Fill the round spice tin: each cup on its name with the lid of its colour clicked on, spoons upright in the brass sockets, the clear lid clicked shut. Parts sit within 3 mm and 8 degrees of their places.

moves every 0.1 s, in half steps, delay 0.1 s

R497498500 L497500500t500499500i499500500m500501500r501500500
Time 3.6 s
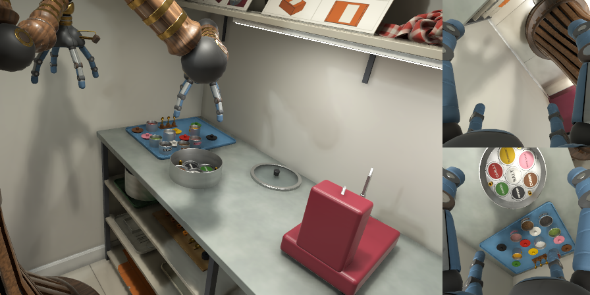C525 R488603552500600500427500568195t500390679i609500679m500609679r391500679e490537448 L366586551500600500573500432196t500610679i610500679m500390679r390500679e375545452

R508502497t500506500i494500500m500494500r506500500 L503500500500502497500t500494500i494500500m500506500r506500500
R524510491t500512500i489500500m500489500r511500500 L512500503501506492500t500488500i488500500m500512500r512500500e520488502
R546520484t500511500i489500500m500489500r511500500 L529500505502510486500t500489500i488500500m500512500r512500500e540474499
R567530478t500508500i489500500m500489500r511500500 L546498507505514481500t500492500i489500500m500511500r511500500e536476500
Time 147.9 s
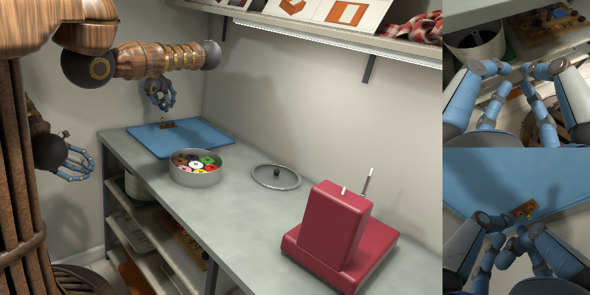C525 R442638644526594522434501575009t500486679i474500621m500515679r460500679e489551546 L379684554584549522551440439029t500525678i524500678m500476678r476500678e384618464

R487520533502506499500
R494516513
hold
hold
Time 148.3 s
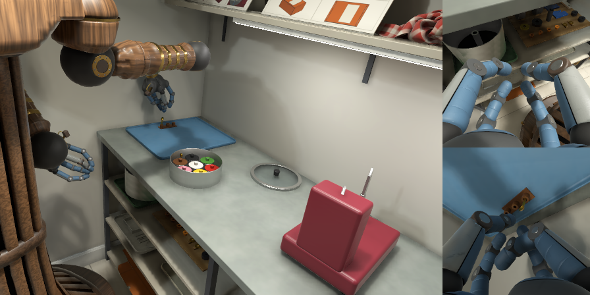C525 R439641651527594520438501579009t500486679i474500621m500515679r460500679e479554553 L379684554584549522551440439029t500525678i524500678m500476678r476500678e384617464

hold
R499514498
R499530498500496500500
R499542498
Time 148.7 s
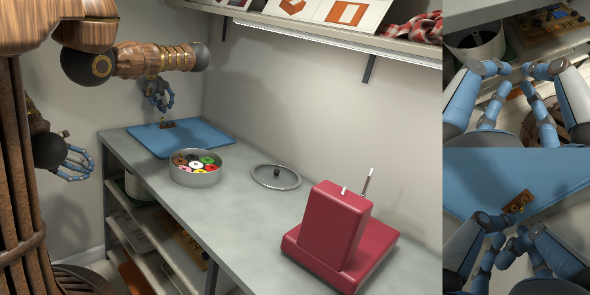C525 R439644651527594521438500578009t500486679i474500621m500515679r460500679e480555553 L379684554584549522551440439029t500525678i524500678m500476678r476500678e384617464

R499544498502498499500e494524502
R497536499e494518502
R497520499
R497508499
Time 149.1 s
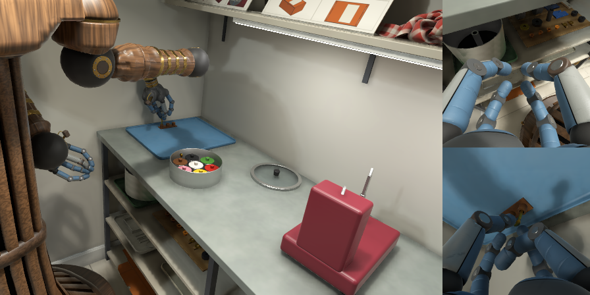C525 R439652651527594522437500577009t500486679i474500621m500515679r460500679e479560553 L379684554584549522551440439029t500525678i524500678m500476678r476500678e384618464

hold
hold
Rt500505500m500492497
hold
Rm500492497
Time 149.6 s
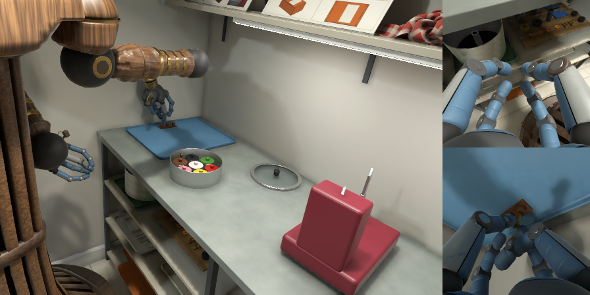C525 R439653651527594522436500577007t500487679i474500621m500513678r460500679e479561553 L379684554584549522551440439029t500525678i524500678m500476678r476500678e384618464

Rt500503499m500492497
Rt500504499m500492497
Rt500506498m500491496
Rt500508496m501489494
